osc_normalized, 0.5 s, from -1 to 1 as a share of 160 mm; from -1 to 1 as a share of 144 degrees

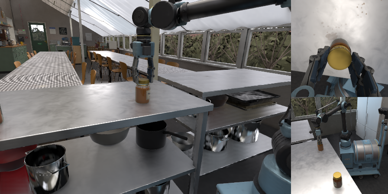R 605 482 115, 0 0 -100, 26 -97 0, 56. Camera -184 570 277, 95 -12 -30, -12 -99 2

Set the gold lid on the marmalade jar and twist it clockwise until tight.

[-0.005, -0.002, -0.020, 0.000, 0.000, -0.321, 0.22]
